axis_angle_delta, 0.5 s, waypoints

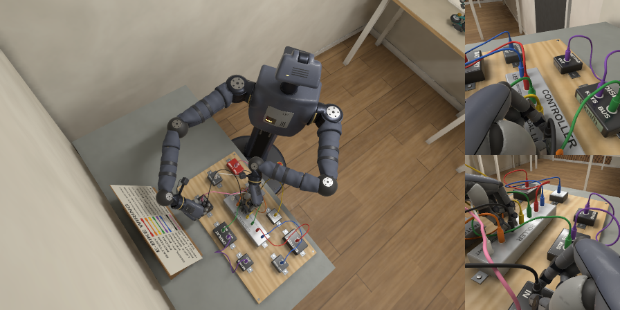R 578 -198 76, -49 33 -81, 46 89 9, 0, tips 15 37 124, 16 58 126, 7 44 65, -10 41 58, -20 38 54. L 536 -27 68, 47 -33 -82, -63 -78 -4, 0, tips 15 -38 124, 17 -59 125, 6 -45 62, -10 -42 57, -20 -38 54. Base. Camera 980 -132 1448, -45 -1 -89, -27 95 12

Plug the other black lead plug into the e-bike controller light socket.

right position: 0.0 -0.1 -1.5; rotation: -0.97 0.23 -0.02 1.3; thumb: 0.3 2.5 -1.1; index: 0.5 -2.5 -1.1; middle: 0.0 0.0 0.0; ring: -0.1 0.1 0.0; little: 0.0 0.1 0.1
left position: 0.2 0.0 -1.4; rotation: -0.30 0.93 -0.20 2.3; thumb: 0.4 -2.5 -1.1; index: 0.3 2.7 -1.3; middle: 0.0 0.0 0.0; ring: -0.1 0.0 -0.1; little: 0.1 0.0 0.0
base: 0.0 0.0 0.0
